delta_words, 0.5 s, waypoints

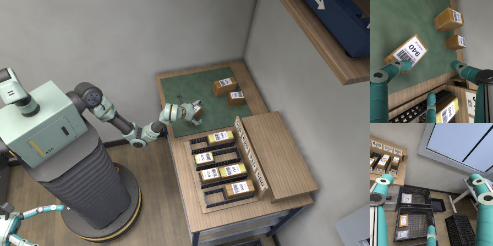R -399 833 166, 93 35 -11, -13 5 -99, 142, tips 0 -82 147, 71 41 147, -71 41 147. L 57 1173 861, 54 67 51, 48 -74 47, 81, tips 0 48 147, 42 -24 147, -42 -25 147. Base. Camera 1317, -1 83 56, 100 1 0

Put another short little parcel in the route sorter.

R right 0 tipaway 0m500500500 L left 11 down 6 away 62 ccw 8 close 1t500500500i500500500m500500500 B500500500
